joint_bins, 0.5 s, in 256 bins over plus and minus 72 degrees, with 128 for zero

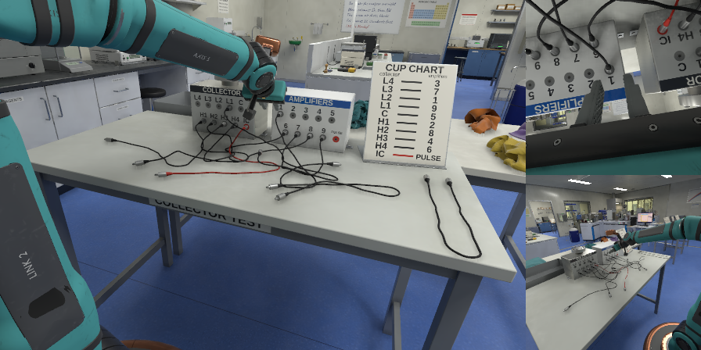R joints 17 -9 115 37 26 -46, 715 -133 151, 82 3 -58, -4 100 0, 27. Camera -182 -386 364, 86 26 -43, 30 -95 3

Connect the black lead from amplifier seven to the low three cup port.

133 123 145 160 130 86 63
